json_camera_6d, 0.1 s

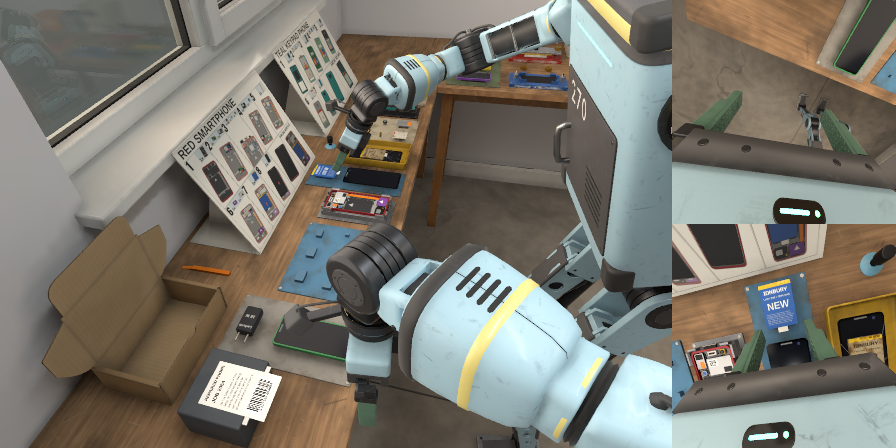R 11 -178 1195, -34 61 72, 27 -67 69, 56. L 48 197 570, 5 74 67, 15 -67 72, 110. Base. Camera 1493, -5 -74 -67
{"right": {"position": [0.011, -0.178, 1.195], "rotation": [-0.899, -0.434, -0.063, 0.273, -0.667, 0.694], "gripper": 0.056}, "left": {"position": [0.048, 0.197, 0.570], "rotation": [-0.987, -0.061, 0.146, 0.148, -0.673, 0.725], "gripper": 0.110}, "base": [0.000, 0.000, 0.000]}

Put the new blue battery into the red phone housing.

{"right": {"position": [0.007, -0.170, 1.197], "rotation": [-0.898, -0.436, -0.067, 0.272, -0.666, 0.694], "gripper": 0.056}, "left": {"position": [0.048, 0.196, 0.570], "rotation": [-0.988, -0.061, 0.145, 0.148, -0.673, 0.724], "gripper": 0.110}, "base": [0.000, 0.000, 0.000]}
